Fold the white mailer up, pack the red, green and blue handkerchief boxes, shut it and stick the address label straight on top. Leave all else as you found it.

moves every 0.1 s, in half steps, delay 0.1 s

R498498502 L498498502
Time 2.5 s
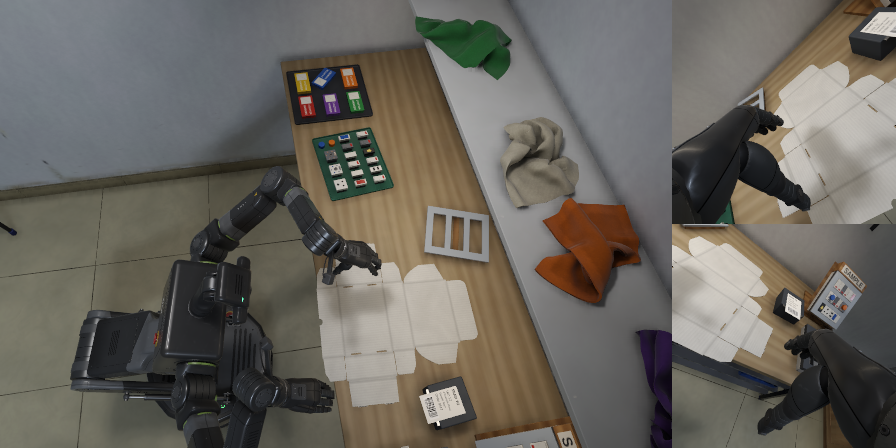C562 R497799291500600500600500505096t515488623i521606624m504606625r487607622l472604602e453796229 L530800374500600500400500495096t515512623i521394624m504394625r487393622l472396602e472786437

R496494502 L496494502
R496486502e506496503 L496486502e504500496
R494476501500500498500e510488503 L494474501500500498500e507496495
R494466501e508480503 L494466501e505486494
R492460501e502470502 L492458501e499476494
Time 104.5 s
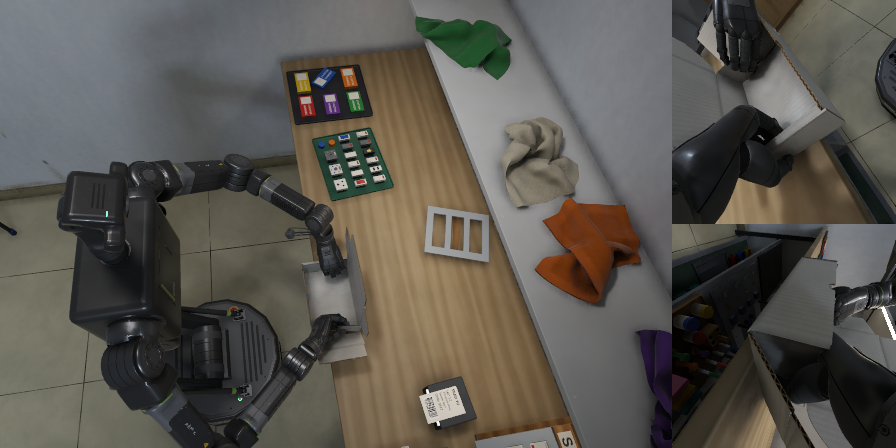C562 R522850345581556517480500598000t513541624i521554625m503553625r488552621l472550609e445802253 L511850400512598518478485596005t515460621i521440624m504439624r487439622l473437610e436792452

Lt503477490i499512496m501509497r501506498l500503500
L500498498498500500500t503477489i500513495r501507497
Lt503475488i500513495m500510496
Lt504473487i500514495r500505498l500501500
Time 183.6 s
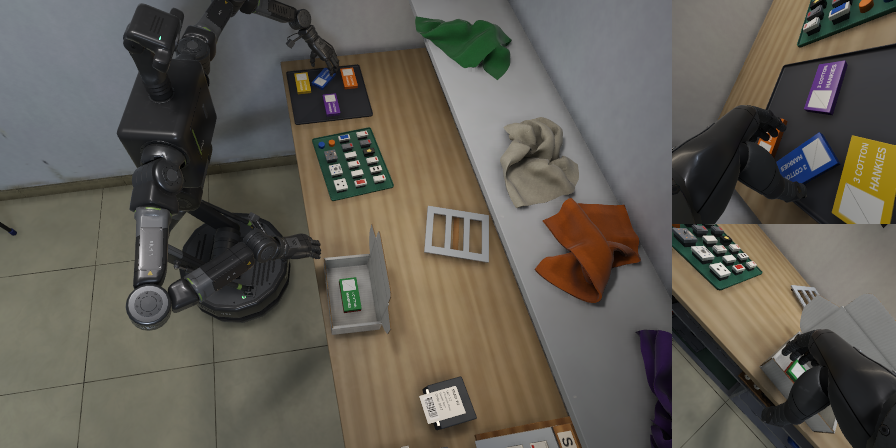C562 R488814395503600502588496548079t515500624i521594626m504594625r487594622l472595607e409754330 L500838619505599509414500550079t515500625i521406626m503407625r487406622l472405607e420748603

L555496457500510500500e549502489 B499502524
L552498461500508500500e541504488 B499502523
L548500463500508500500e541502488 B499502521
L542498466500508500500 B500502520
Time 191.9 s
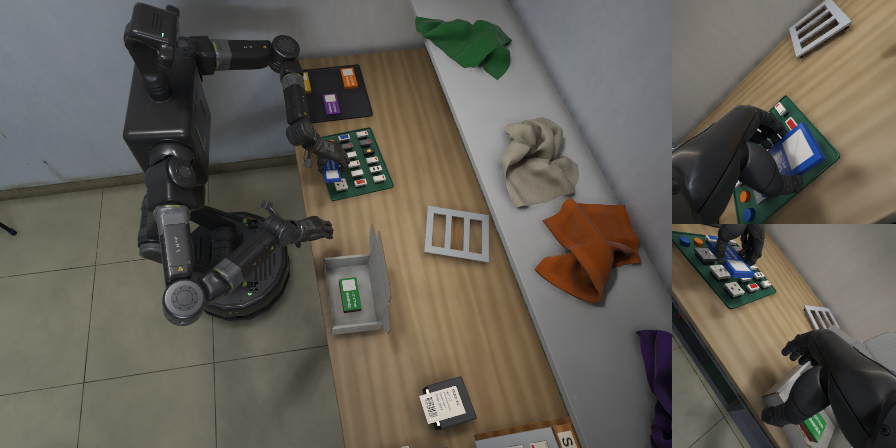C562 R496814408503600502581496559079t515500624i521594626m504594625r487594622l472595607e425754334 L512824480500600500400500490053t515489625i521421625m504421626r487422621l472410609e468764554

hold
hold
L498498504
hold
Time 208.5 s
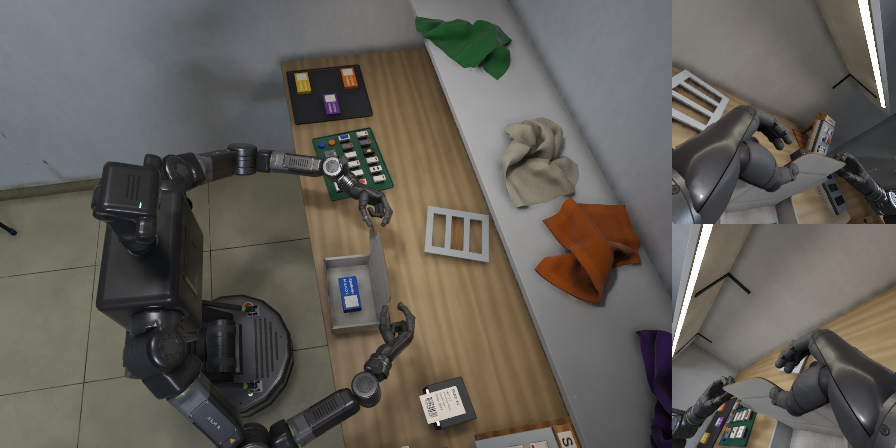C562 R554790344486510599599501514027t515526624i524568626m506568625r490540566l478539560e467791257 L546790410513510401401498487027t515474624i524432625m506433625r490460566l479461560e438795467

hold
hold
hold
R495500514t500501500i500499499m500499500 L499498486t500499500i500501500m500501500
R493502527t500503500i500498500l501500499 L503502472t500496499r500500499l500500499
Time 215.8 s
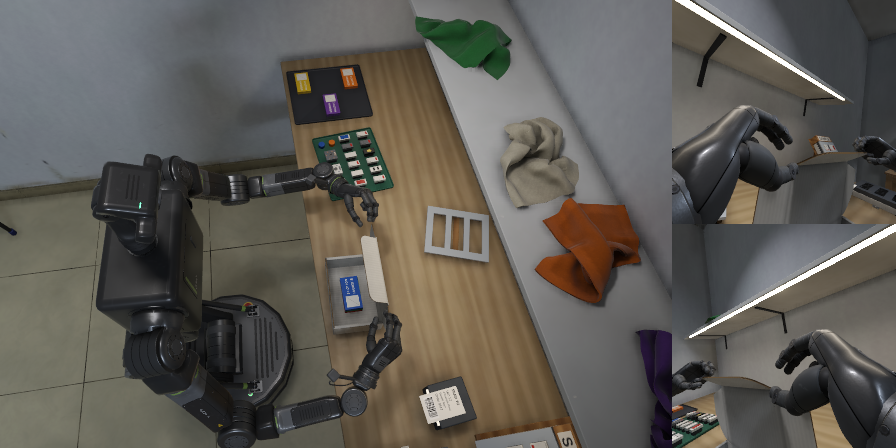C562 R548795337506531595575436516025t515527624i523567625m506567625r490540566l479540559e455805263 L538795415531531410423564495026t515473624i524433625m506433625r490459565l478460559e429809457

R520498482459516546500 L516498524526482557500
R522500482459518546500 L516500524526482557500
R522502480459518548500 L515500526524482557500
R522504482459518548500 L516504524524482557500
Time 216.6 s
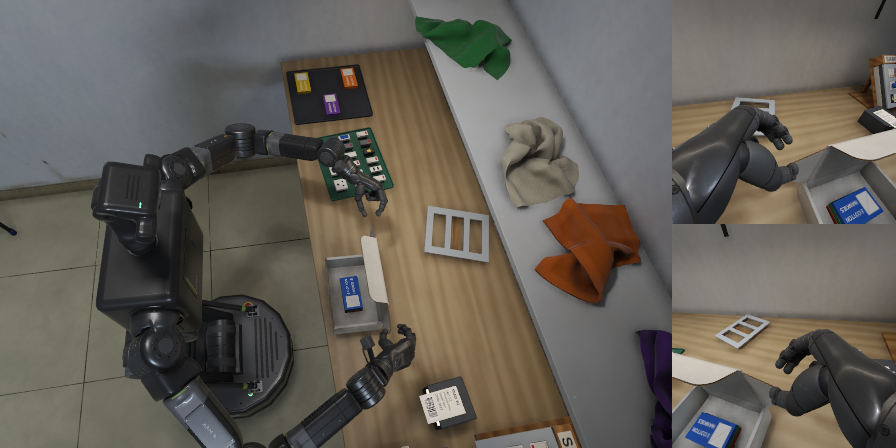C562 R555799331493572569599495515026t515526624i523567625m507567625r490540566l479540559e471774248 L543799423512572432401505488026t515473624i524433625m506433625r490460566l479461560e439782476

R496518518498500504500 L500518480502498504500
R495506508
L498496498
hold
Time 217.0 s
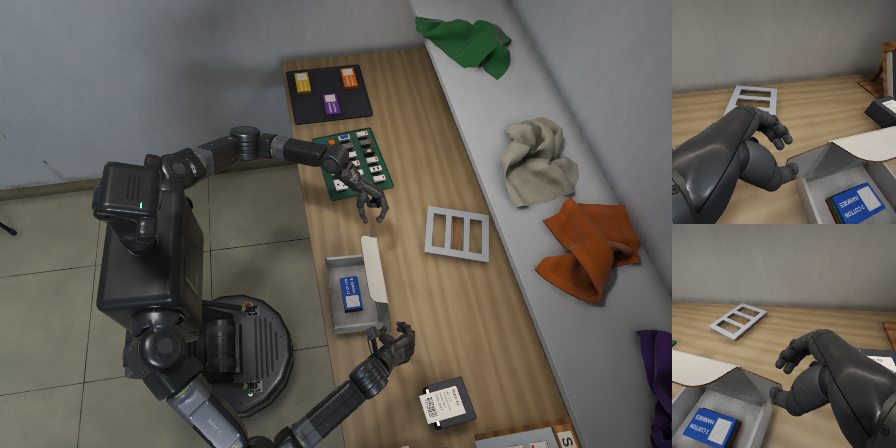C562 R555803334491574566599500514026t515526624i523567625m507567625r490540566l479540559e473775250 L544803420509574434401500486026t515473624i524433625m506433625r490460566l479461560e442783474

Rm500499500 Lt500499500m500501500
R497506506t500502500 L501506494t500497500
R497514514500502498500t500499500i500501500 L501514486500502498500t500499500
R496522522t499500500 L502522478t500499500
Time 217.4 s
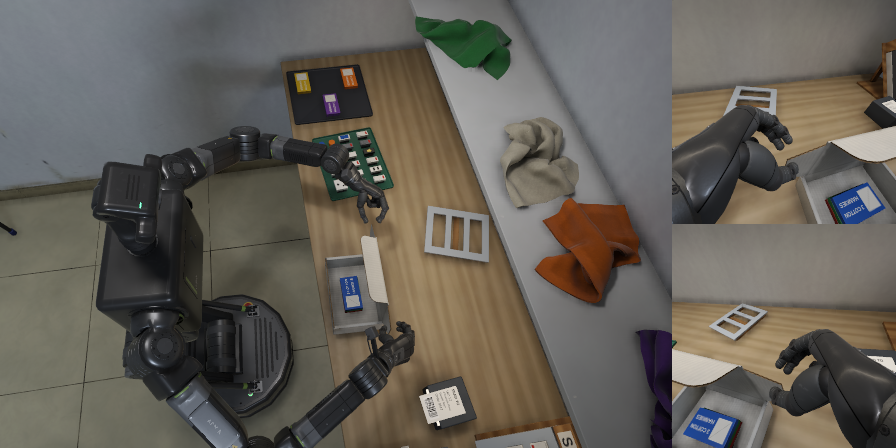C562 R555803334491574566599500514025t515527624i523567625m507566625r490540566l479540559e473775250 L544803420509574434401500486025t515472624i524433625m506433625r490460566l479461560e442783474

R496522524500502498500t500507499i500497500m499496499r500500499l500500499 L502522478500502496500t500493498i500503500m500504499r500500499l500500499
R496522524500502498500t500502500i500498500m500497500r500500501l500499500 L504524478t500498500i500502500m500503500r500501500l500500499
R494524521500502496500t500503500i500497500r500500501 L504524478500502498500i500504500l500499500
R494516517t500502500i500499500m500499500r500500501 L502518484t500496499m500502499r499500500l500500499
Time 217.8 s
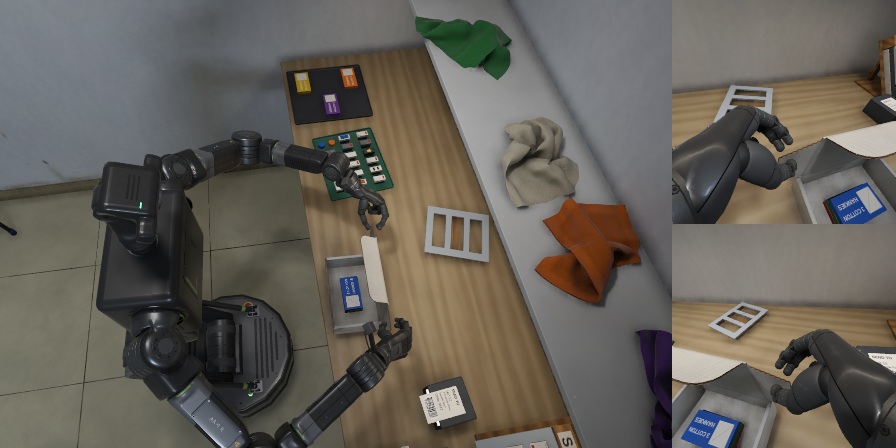C562 R555808338493574567599499512019t515531624i523565625m506564625r490540565l479539559e474778253 L545808416510574434401502488018t515468623i524434625m506436625r490460565l479461559e443786472

Rt500498500i500501500 Lt500502500i500499500m500500501r500499500l500500501
R498498502t501500500i500501500 L498498498500500498500t500499500i499500500m500501500
Rt501508498i500496499m500495498r500500498l500501499 Lt501494498i499504499m500504499r500500499l500500499
Rt501517495i499491498m500492497r500500497l501500497 Lt501486496i499508498m500507497r500500497l501500497
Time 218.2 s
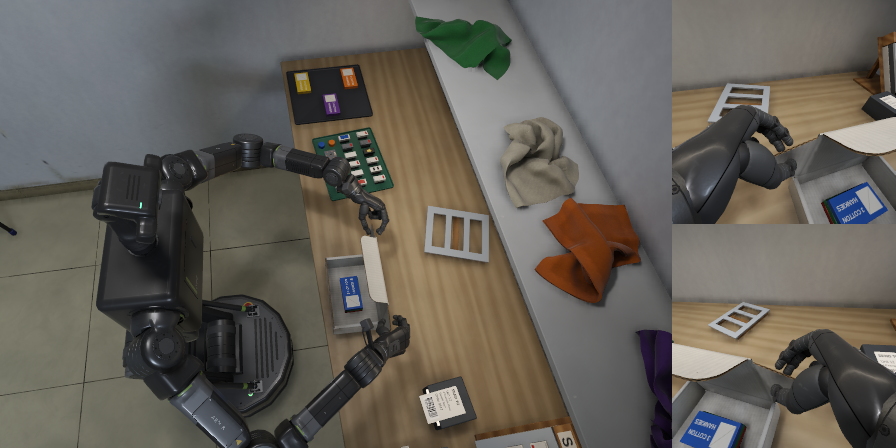C562 R555810341494574567599498512019t515530624i524565625m506563625r490540566l479539559e474779254 L546811414509574433401502488017t515468624i523436625m506437625r490460566l479461560e443788470

Rt499497501i500502501m500502501r500500499l501500499 Lt500503501i501500501m500499501r500500501l501500500
Rt499493502i500502501m500505502r500500502l500500502 Li501497501l500500501
Rt499491503m500503502r500500502 Lt499509503i501497501m500498502r500500502l500500502
Rt500501501i500496500m500496501 Lt500498501i500504500m500505500
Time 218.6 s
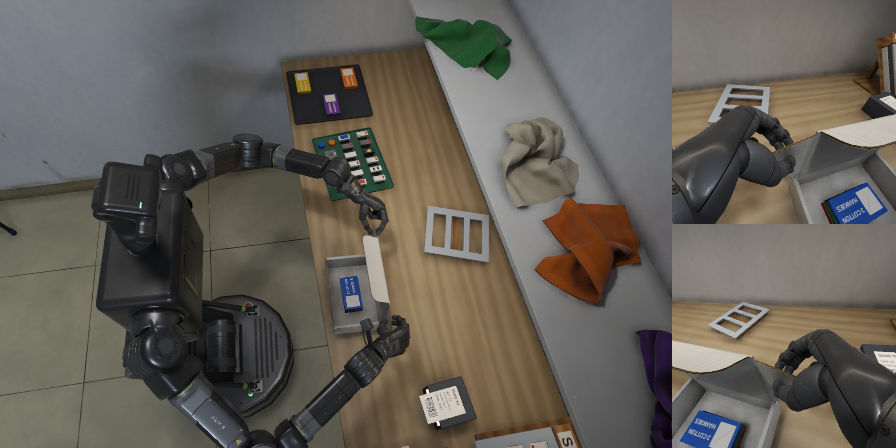C562 R555810341494574567599498512014t515534623i523564625m506562625r490540565l479539558e474779254 L546811414509574433401502488013t515466624i524438625m506439625r490460566l479461559e443788470

Rt500504500 Lt500495500
Rt500505500i500496500m500495500 Lt500494500i500505500m500506500
Rt500505500i500496500m500494499 Lt500495500i500505500m500505500
Ri500496500m500494499 Lt500495500i500505500m500505500
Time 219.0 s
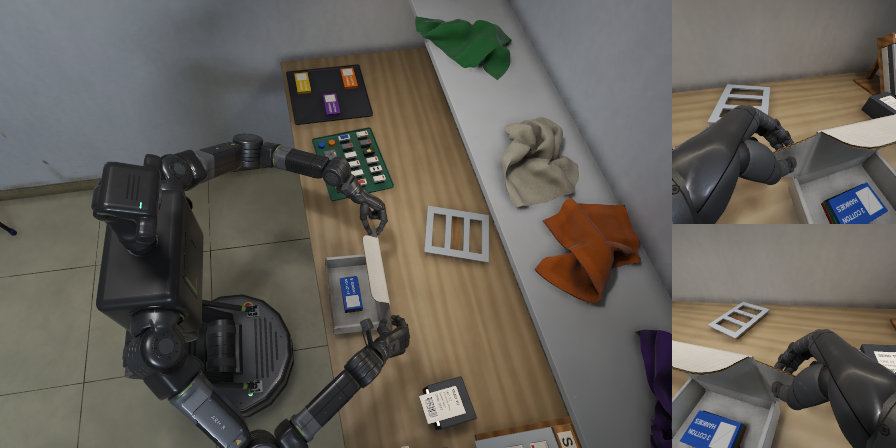C562 R555810341494574567599498512009t515535624i523560625m506558626r490540566l478539560e474779254 L546811414509574433401502488006t515464624i524442625m506443625r490460566l479461560e443788470

Rt500504500i500496500m500495500 Lt500495500i500505500m500505500
Rt500504500i500496500m500501500 Lt500498499i500503500m500502499
Rt500499500i500495500 Lt501491496i499503498m499505497r500500499l500500499
Ri500495500 Lt502483493i498506497m499508495r500500497l500500497
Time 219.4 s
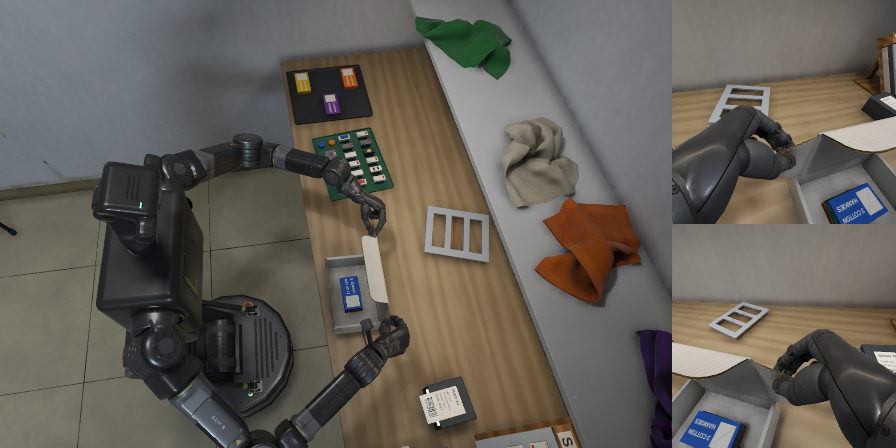C562 R555810341494574567599498512001t515538625i523555625m506554626r490540566l478539560e474779254 L546811414510574433401502488000t515462625i524446626m507447626r490460566l479461560e443788470

Rt500507498i499498499m500495499l500500499 Lt502479491i498508496m499509494l501500497
Rt501517495i499496498m499491497r500500497l501500497 Lt502480492m499509495r500500497
Rt502523491i498493496m499489495 Lr500500497l501499498
Ri498492496r500500497 Ll500500498
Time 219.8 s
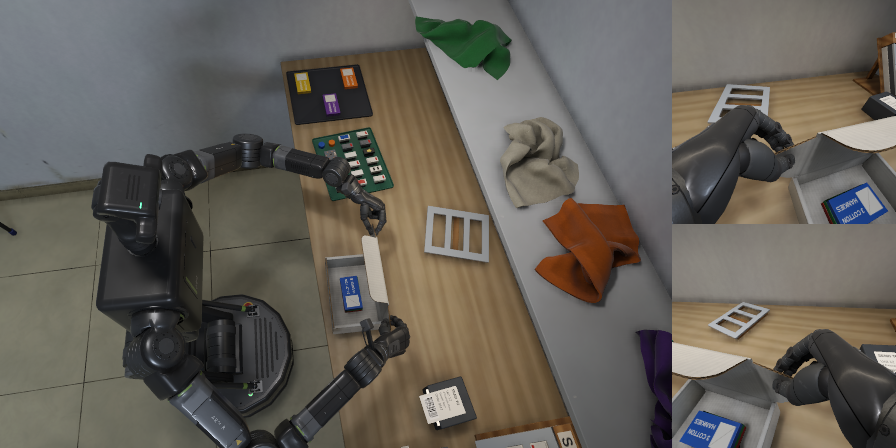C562 R555810341494574567599498512000t515539625i523554625m506553625r490540565l479539559e474779254 L546811414509574433401502488000t515460624i524447625m506447625r490460563l479461557e443788470

Rt502520492i498491496m499489495r500500497l501500497 Lr500500497l500500498
Lr500500497l500500498
Rr500500497
Rm500489494r500500497l500500498 Lr500499497l500499498
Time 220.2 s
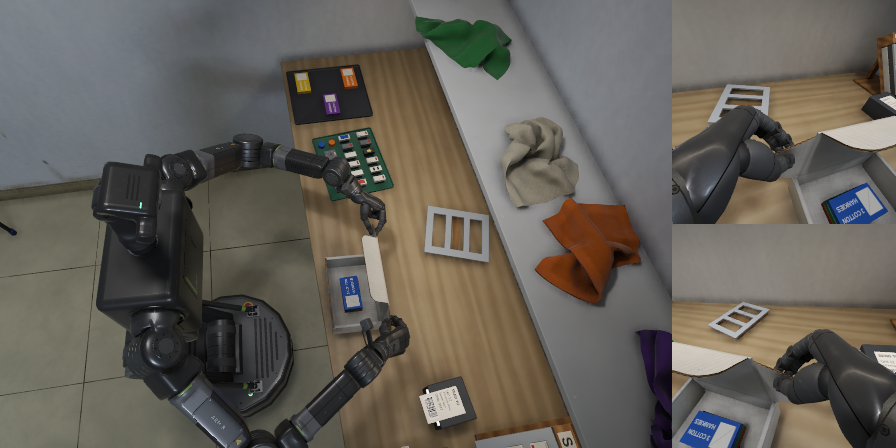C562 R555810341494574567599498512000t515541624i524553625m506553626r490540561l479539555e474779254 L546811414509574433401502488000t515460624i524447625m506447625r490460559l479460554e443788470

R496500498498506500500 L496498500502496500500
R490500499498518496500 L490498499502480496500
R484500500501532492500r500501498l500501498 L482500496503466492500r499499499l500499499
R480500500501538490500 L479500494501458490500
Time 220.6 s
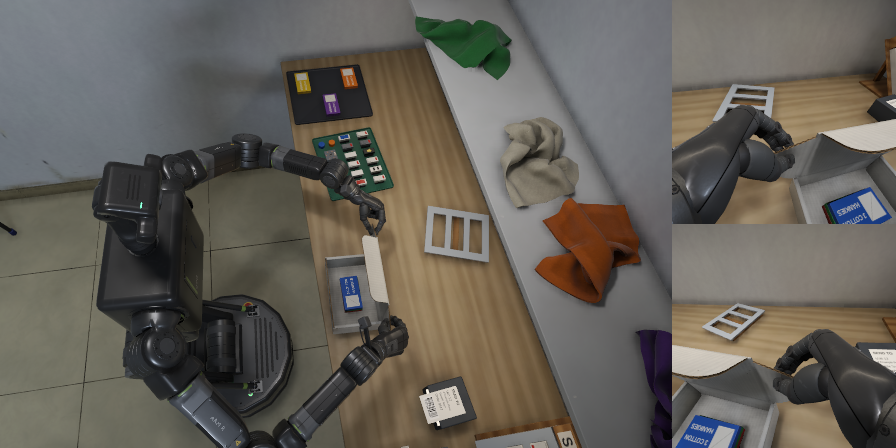C562 R554811341500575566600496505000t516540624i524553625m508553625r490540559l479539553e473780253 L545811413516575435402504481000t515460624i524447625m506447625r490459557l479459552e442788471

R480500502501540490500 L481500494501458490500
R481500504501540490500r499501499l500501499 L483500492501456490500t502482493m500510495r500498499l500499499
R483500504503542492500 L483500490501456492500
R481500506504542498500i498492497m497487493r499501499e486548535 L481500488498456498500m499512494
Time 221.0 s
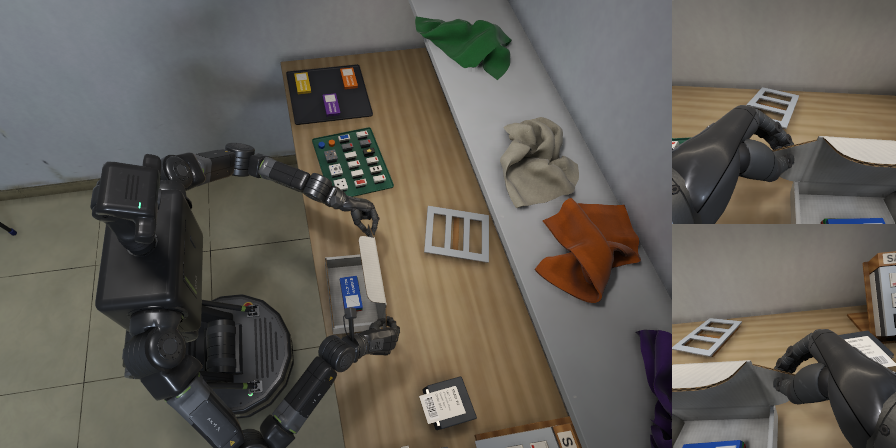C562 R552811341522574564597489478000t515541624i524553625m508554626r490541557l479541551e467788254 L542811413538573444412511454000t514459624i524447625m506446626r490457556l478458551e436796468

R477500510506544505500e494544542 L481500486494456503500
R475500511505544507500 L480498484491456505500
R475500511507544509500t505519493i498493497m499485492r500502499l500501500 L480500482489458507500t504483493m500514492
R476502516515540512500 L480502478483460506500
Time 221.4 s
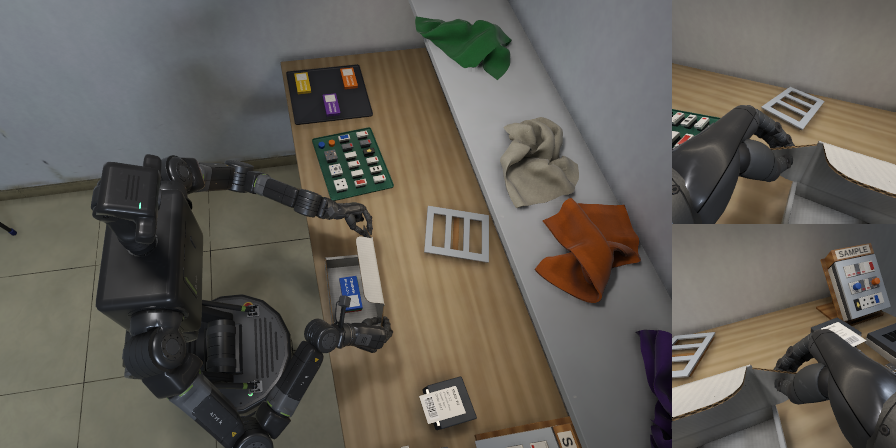C562 R549811341539572557587492451000t513541624i523552625m506556626r490542556l478541551e465797261 L539811412553572455429508430000t512459623i523448624m505444627r490457556l478458551e434806458

R476502520521536512500 L483502474477462508500
R476504522525534515500t505517493m495484491 L483504472473464507500
R473504523525534513500 L483506472471466507500
R473508523527532509500e487530547 L483508472470470501500
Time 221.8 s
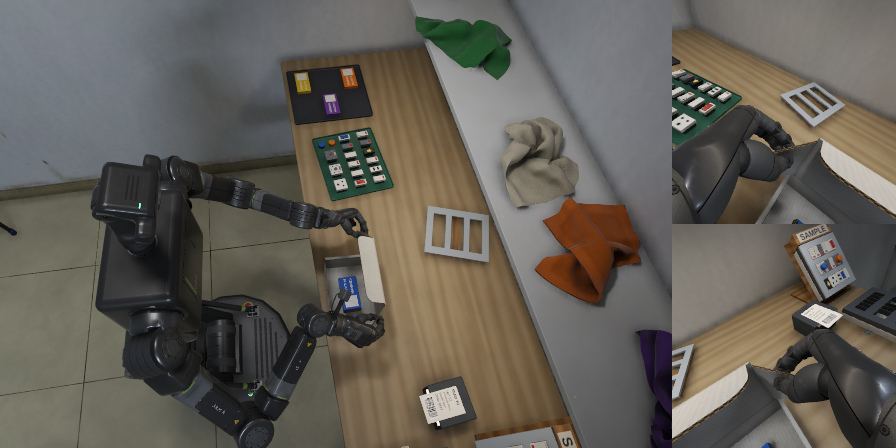C562 R545811343548569555571507430000t515541624i523553625m510554625r490543556l478542551e464804271 L536811409561568459450493414000t514459624i524447625m505446625r490457556l478458551e435812446

R474510521532530505500 L483510474470472497500
R476512520534526500500 L483514474469474491500e470526457
R474516521537524494500t504520492m496486493 L483516472467476485500t504482493m500511495e462526460
R473518523537522492500 L483518472466478482500e454526459
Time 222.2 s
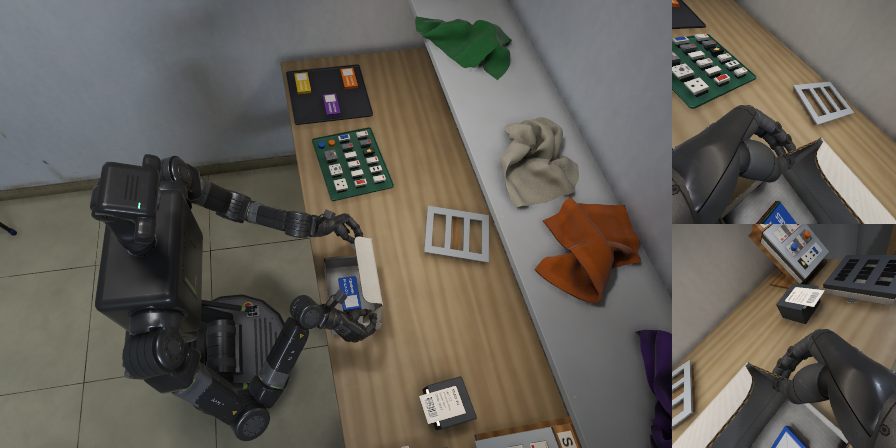C562 R541812345559557557556523420000t515540625i523553625m509554625r490543556l478542551e460810278 L533812405571557460467477408000t514461624i524448624m506446624r490457556l478458551e432817436

R475516524535518494500 L485516472470482483500e461520470
R486512521522510496500 L492510479479490490500e479510486
R494506517i499494498
hold
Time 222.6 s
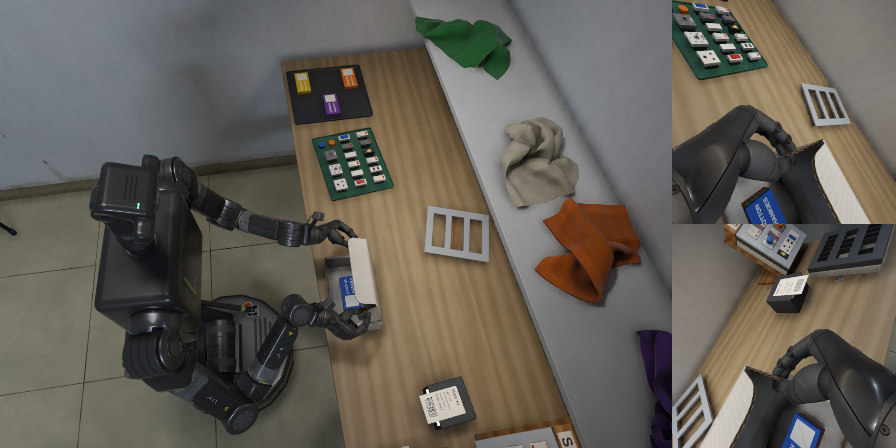C562 R537813347569544557547534418000t515539625i523553625m510556625r490543556l478542551e452816282 L530814403581545462476466409001t515462624i524447625m507444625r490457556l478458551e425821431

hold
R488516515517492494500 L492514481485506488500
R476528516530490485500t504518493i499496498m495485493 L482526478476506477500t503483494i498505498m498512496
R466536515538490480500t504515495i500497499m495486495e410524473 L472534475473506469500t503485495i498504499m498511497
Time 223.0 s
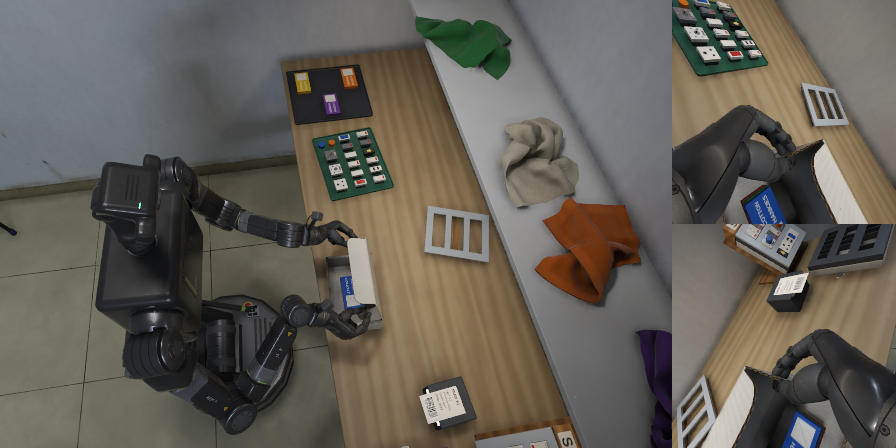C562 R536815347570536561549537421002t514539625i523553625m509558626r490543556l478542551e447817280 L529816402584537461475463411003t514462625i524447625m508442626r490457556l478458551e419822431

R464536516538488478500t506513496i500498499m496485495e401524488 L470532475473506471500t504487496i499503499m498512496
R469538513530482479500t507513496i500499500m499485494e402520492 L472534475480504480500t505487496i499503499m498513495
R473538509522478480500t502515495i499496498m500485494e413512489 L476536479491498489500t504488496
R477538506516476480500t501515495m499484494e422508492 L480536482501494494500t505488496i499503499
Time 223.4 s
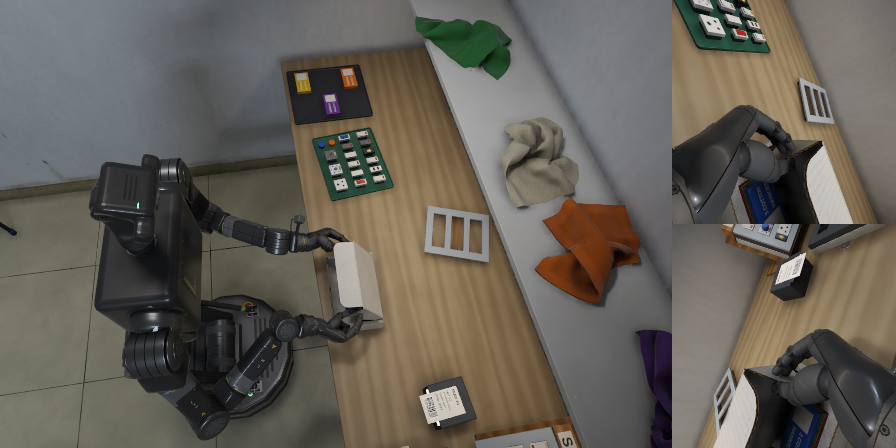C562 R531820348571516569559541430009t515535626i524554625m507564629r490543556l478542551e432821279 L524820400589520459470458414008t514464625i524445625m508438628r490457556l478458551e408824430

R479540504510476479500i499497499e427506503 L482538484507490493500t506488497
R481540504505476474500t503515496e430508517 L481540488513486491500t506489497m498514494
R481538504500478476500m497484495e435506529 L483538490519486490500
R487528505500484484500r500500501e457504524 L491526491515492493500l501501501
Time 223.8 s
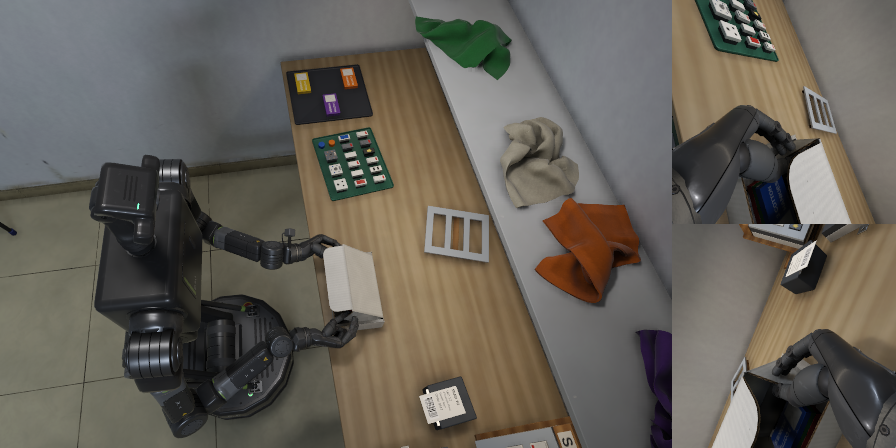C562 R527827347562502578574531440011t512533626i524554625m509565629r490543556l478542551e414823282 L519827399594517471478468408004t515463625i524444626m507443627r490457556l478458551e398825420

R493516507t504516496e483500510 L499512492506498497500r500500501
Rl501499501e500500496 L505504494t503492498
hold
R499506508r500499500
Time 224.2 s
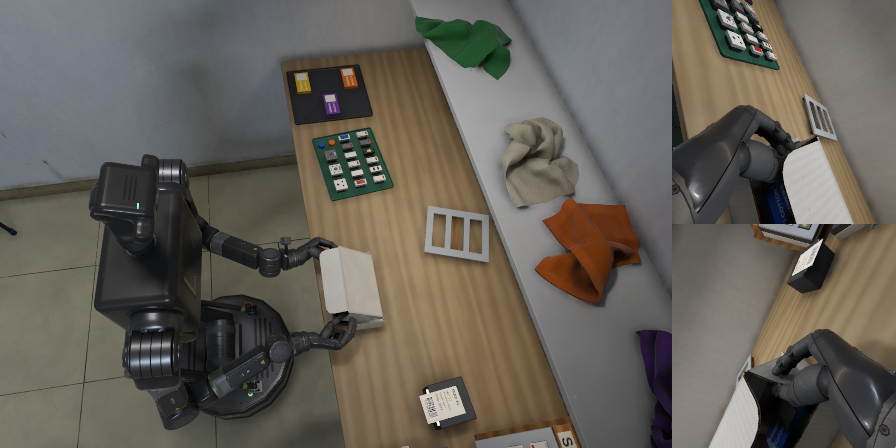C562 R526828347561500579576528442012t512533626i524554625m509565630r490543557l478541552e411823285 L518829399595516474479471407004t516463625i524444626m506443627r490457557l479459552e397825418

hold
R499506506t502508498i499498499m498491497
Rt500499500i500499500m500499500r500501500 L506502499
R500506504i500501500m500501500e500498496 L504502500
Rt500499500i500502500m500502500e498500500 L504502502
R500504500500498502500t500499500i500502500m500502500
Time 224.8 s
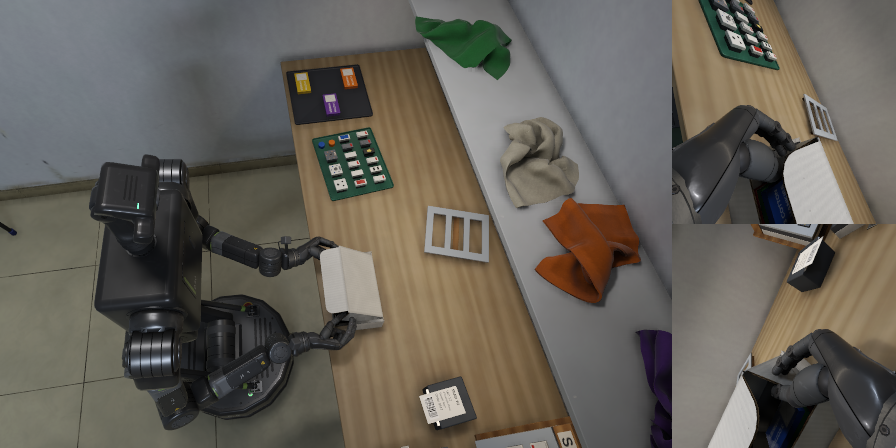C562 R526829347560500580577529443015t513531626i524555626m509566630r490543557l478541552e411823284 L518828400595516474479471407004t516462625i524444626m506443627r490457557l479459552e397825418

R500502498496500502500t500497500i500503500m500503500e496500500 L502504500
R492496495484504502500t501495499i500509500m499504498r500499502l500499502e488498503 L502502502
R479492494466508502500t502493498i500515499m498504496r500497504l500499504
R472490481459510504500t502496499i500510500m498501497r500497504l500499503 L502502500
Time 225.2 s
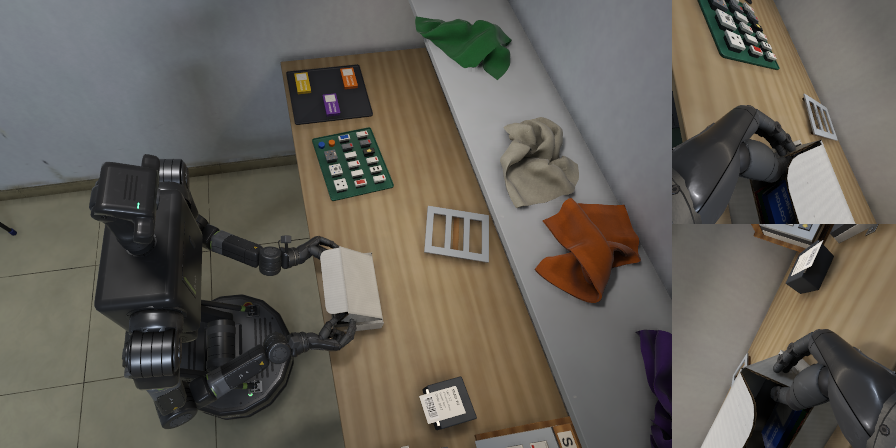C562 R524829346561506579576526440024t513527626i524562625m508570628r490542558l478541553e410823285 L518829400595516473478471407003t516462625i523446625m507444626r490457557l479459552e397825419

R476490461468510503500t501498499i500504500m499499498r500500502l501498503 Lt502492498i501500500m499509496r500501500
R486492444478504500500m499498499r500500502l501499503
R494492437484496496500t501501500r500500502l501499503
R500488444481488494500t501498500i500502500m500502500 Lt501492498i499502499
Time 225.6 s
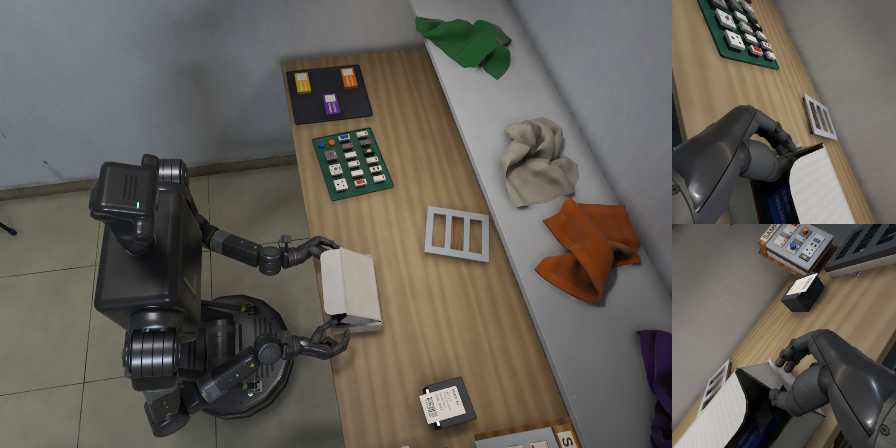C562 R520828338564523573572513432030t514524624i524569625m507569625r490541562l479539557e406821280 L518829400595516473478471407003t516463625i524446625m507444626r490458557l479459552e397825419

R504482460473480489500m500502500r500500502l500500502e530464405
R504478480465472486500t500495500i500504500m500504500r500500502
R505474494458466482500r500500502
R506472501454462481500t500496500i500504500m500504500r500500502
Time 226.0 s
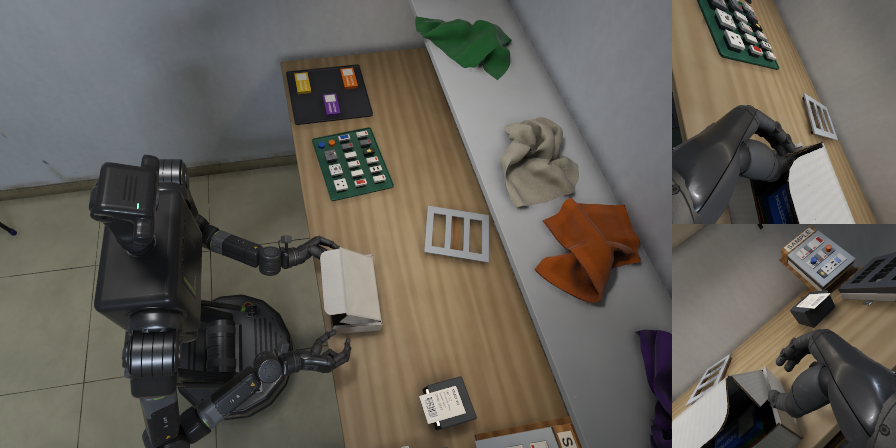C562 R520824331554535577584491446037t515521625i524573625m506573625r490540565l479539559e414812258 L518829400595516473478471407002t516463625i523447625m506444626r490458557l479459552e397825419

R506472503452462481500t500497500i500504500m500504500
R506470503452462481500t500496500i500504500m500504500
R503472506452462481500t500496500i500504500m500504500
R503472506452462481500t500496500i500504500m500503500
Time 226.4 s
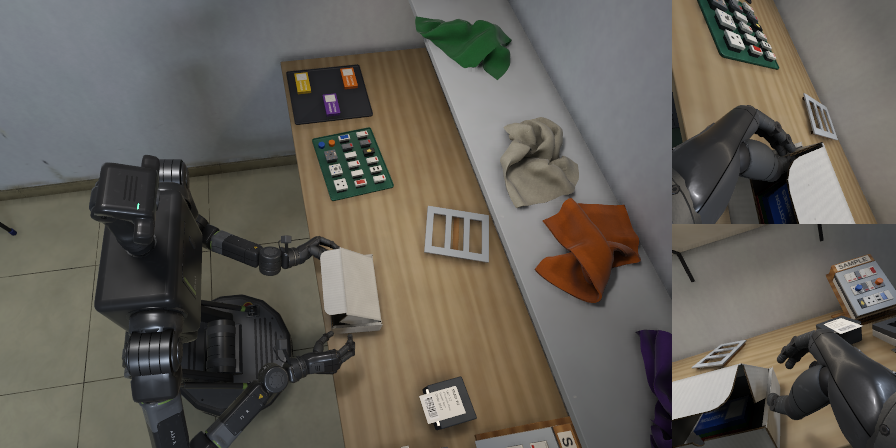C562 R520820331541552575591469471045t515517625i524577625m506577625r490540566l479539560e424802246 L518829400595516473478471407002t516463625i523447625m506444626r490458557l479459552e397825419

R503472506452460481500t500496500i500504500m500504500
R503470506452460479500t500496500i500504500
R503472506452462481500t500495500i500504500m500504500
R501472508452462481500m500504500 Lt500492497i500501500
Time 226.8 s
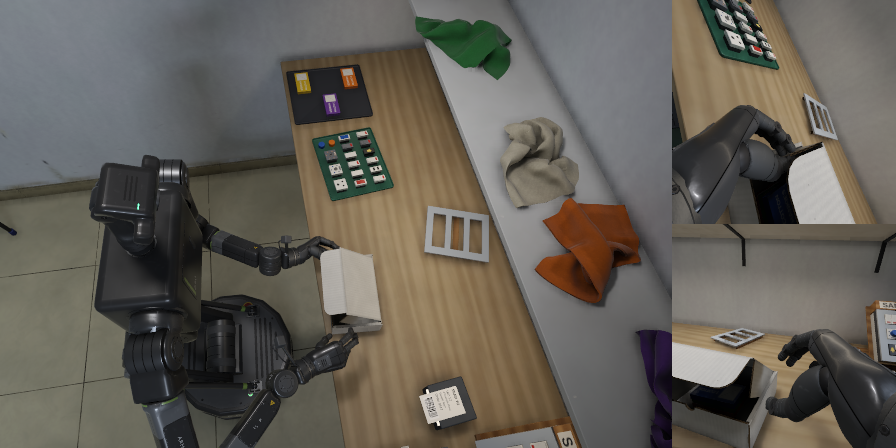C562 R520815332530572562587452513055t515512625i524582625m506582625r490540566l479539560e442781234 L518829400595516473478471407002t516463625i523447625m506444626r490458557l479459552e397825419

R501472506452462481500t500495500i500504500m500505500
R503472512454464481500i499504500m500504500
R504474519455468485500t500495500i499505500m500505500
R505478531456474493500t500496500i500504500m500504500
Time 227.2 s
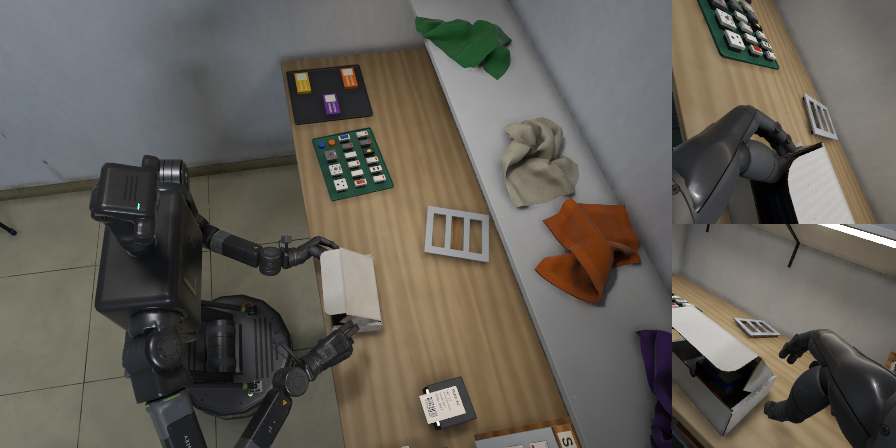C562 R520811333527584546575452544064t515507625i524586625m507587625r490540566l479539560e451769232 L518829400595516473478471407002t516463625i523447625m506444626r490458557l479459552e397825419

R508482543459482504500t500495500i500505500m500505500e581452534
R508486561463492512500t501495500i500504500m500504500
R513490574466504521500t501495500i500505500m500505500
R513496588469514529500t500495500i500505500m500505500
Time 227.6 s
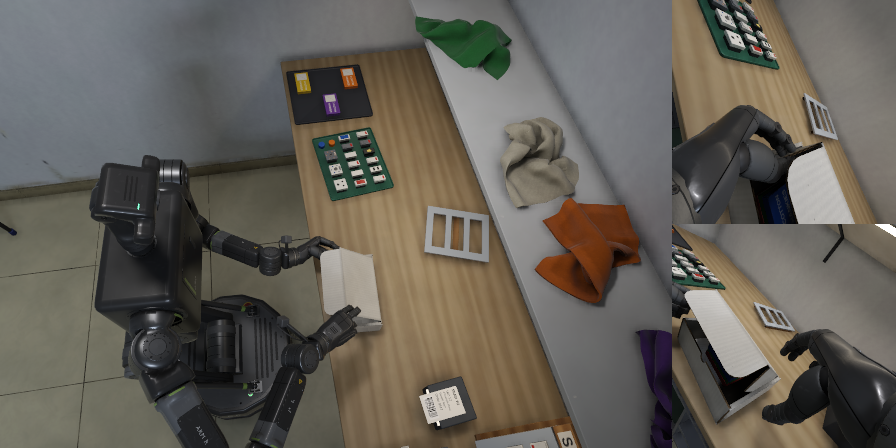C562 R521809342518596522573472563077t515501625i524593626m507593626r490540566l479539560e471760242 L518829400595516473478471407002t516463625i523447625m506444626r490458557l479459552e397825419

R516498598470522535500t500495500i500505500m500505500
R517500604470526537500t500495500i500505500m500505500 Lt500492498i500499500
R519502605472526537500t500496500i500504500m500505500e590480656
R517502606472528537500t500495500i500505500m500505500
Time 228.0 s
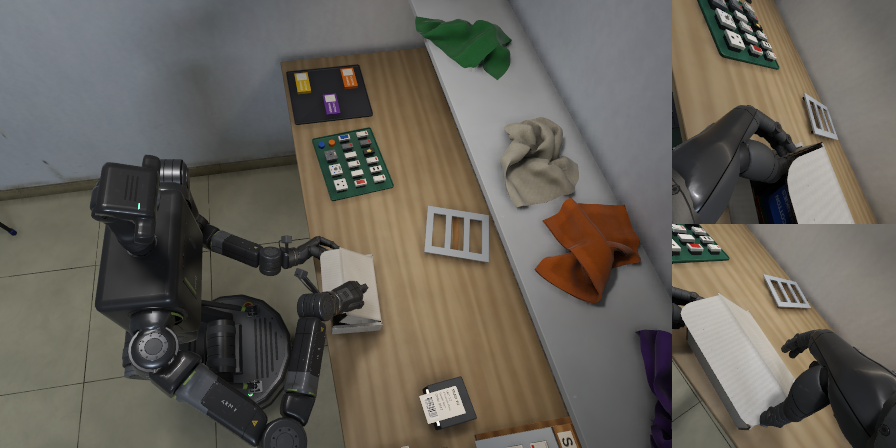C562 R523809358499600504584499555089t515495625i524599625m507599626r490540566l479539560e487759261 L519829400595516473478471407002t515463625i523447625m506445626r490458557l479459552e397825419

R517504604472528537500t500496499m500504499 Li500502499
R511502584477522530500m500503500
R505500545
R501498512498504504500
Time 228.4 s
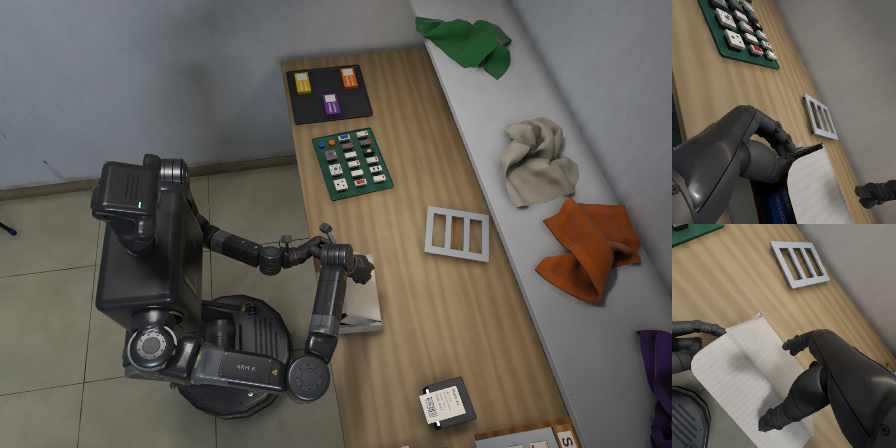C562 R525810377474596489588528538096t515490624i524603625m507604625r490540566l479539560e499755294 L519829401595516473478471407002t515463625i524448624m506445626r490458557l479459552e397825419

hold
hold
hold
hold
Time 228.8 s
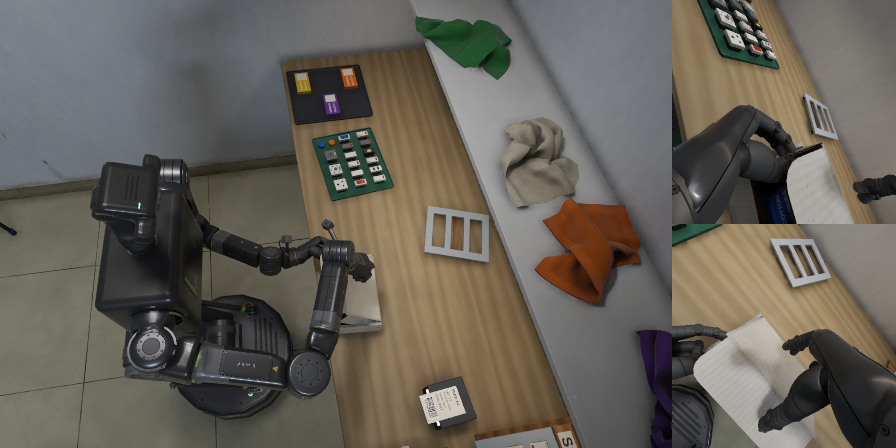C562 R525810376474596489588528538096t515490624i524603625m507604626r490540566l479539560e499755294 L519829400595517473478471407002t515463625i524448624m506445626r490458557l479459552e397825419

hold
hold
hold
R497510494t500502501i500498500m500498500 Lt500489496i499502499m499510495r500500501l500500501
R493522491500502498500t500504501 Lt501489496i499503499m499509495
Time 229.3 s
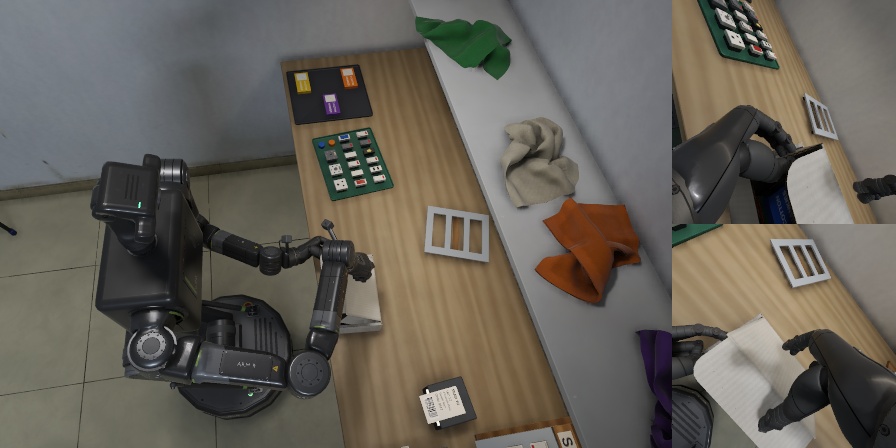C562 R525810376475596489588527538096t515490624i524602625m507604626r490540566l479539560e499756294 L519829400595516473478471407002t515463625i523448624m506445626r490458557l478459552e397825419

R491532489500504496500i500497500m500496500 Lt500496499i500501500m500503499r499500500
R491530489500506496500t500508502i500498501m500498500r500500499 L500500500t500501500i500499500m500499500r500500499l500500499
R491530489500504496500t500501500i500498500r500499500 Lt500502500i500498500m500498500
R491528491500504496500t500501500i500499500m500499500 L500500502t500502500i500497500m500498500
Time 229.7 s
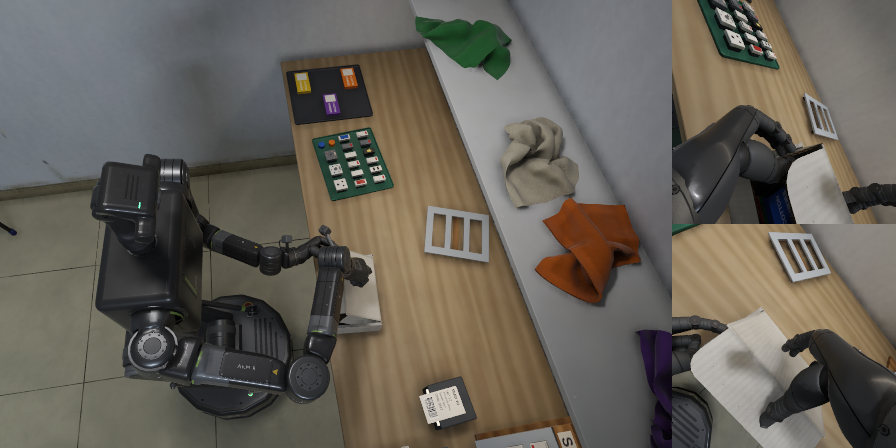C562 R524816374476597490590526535089t515496625i524600626m507601626r490540566l479539560e498758292 L519829400595516473478471407003t515464625i523448624m506444626r490458557l478459552e397825419

R493518493t500509501i500494500m500494500r500500498l500501498 L500498502t500503500i501497500m500498500
Rt500515502i500492501m500491500r500500497l501500497 L498498502500502500500t500505500i501494500m500493499r500500501l501500501
Rt500507502i500496501m500496500r500500497l501500497 L494496503506514499500t500510500i500488501m500487499r500500503l500500503
Rt500502500i500496501m500499500r500501498l500501498 L487496507512528499500i500489501m500490499r500501504l500501503
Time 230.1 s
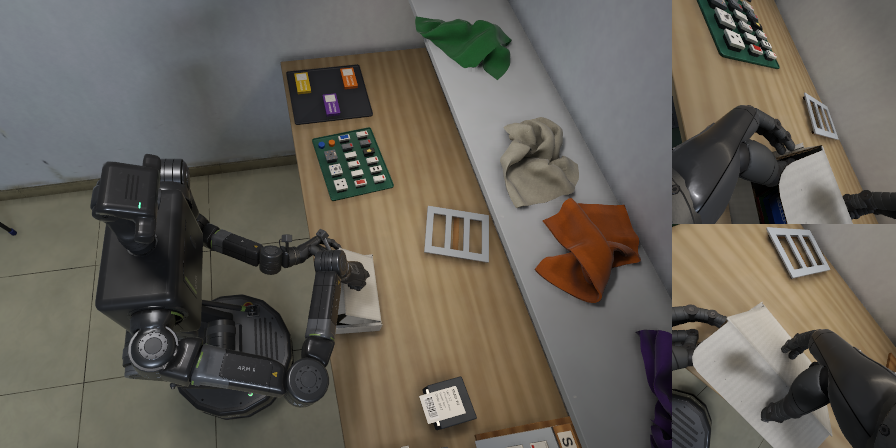C562 R523819373478597491591524534080t515501626i524597626m507595625r490540563l479539557e498761291 L518829401594517470476472407016t514469625i524440624m506436625r490458558l478459553e397825421

L481494510518540500500t501508500i500492501m500495500r500503504l501503504e475484588
Rr500501499e502494500 L476494514520546500500t500503500r500503504l501502503e476474600
Rt500502500 L475492532518538500500t501500500m500501500l501501503e475466604
L475492550514526499500t500499500r500500502e478460600
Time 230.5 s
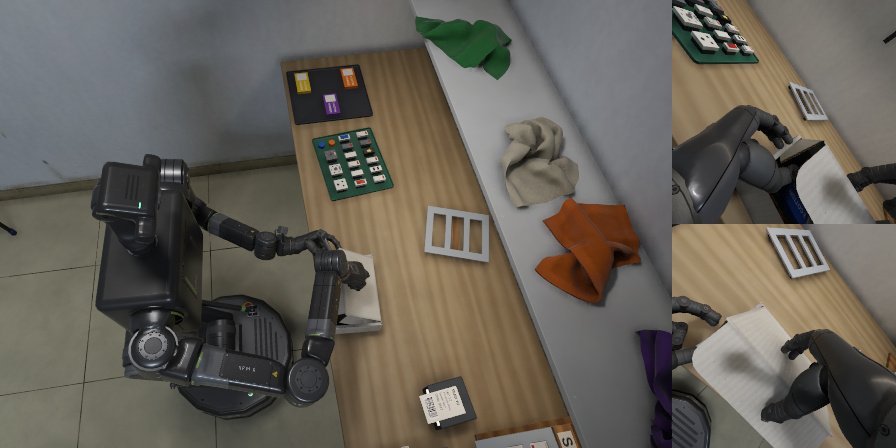C562 R523819373478597491591524534080t515501626i524597626m507595625r490541562l478540556e498760291 L515829402584521450453482414030t515476625i524432625m506431625r490461563l479461557e393822435

Ri500496500m500499500 L480494562512516501500l500500502e483458591
Rr499500499l500500499 L488494561516514502500i500498500m500499500r500499501e491456584
Rt500503500r499501498 L499492550526518503500r500499501e511450586
Ri500496500l500500498 L509492533538524504500t500501500r500499501l500500501e531444590
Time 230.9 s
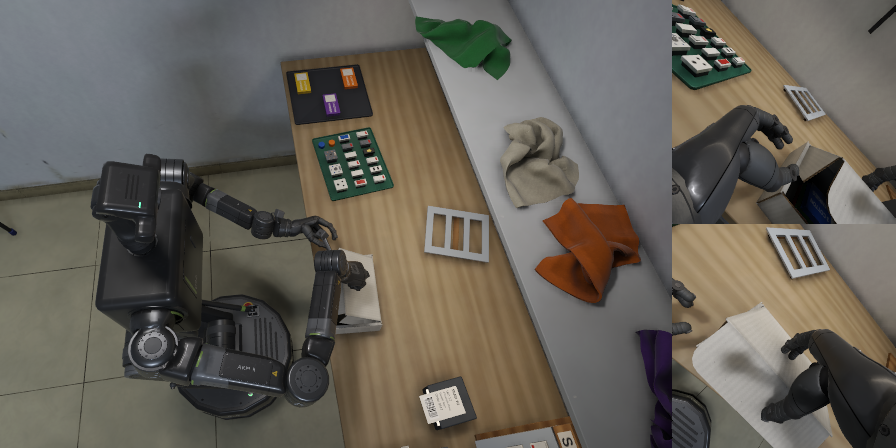C562 R523819373478597491591524534080t515501626i524596625m507594625r490541561l478540555e498760291 L511828413577527443443490418029t515475625i524431625m506431625r490460564l479461559e390814453

Rt500502500r500501498 L518492522548530505500m500499500r500499502e551438592
Rt500501500 L523492514552536503500t500502500i500498500m500499500e563432589
Rt500500499l501500500 L525492511554538506500m500499500
Rr500499501l501500501 L523492508554536506500t500502500m500498500
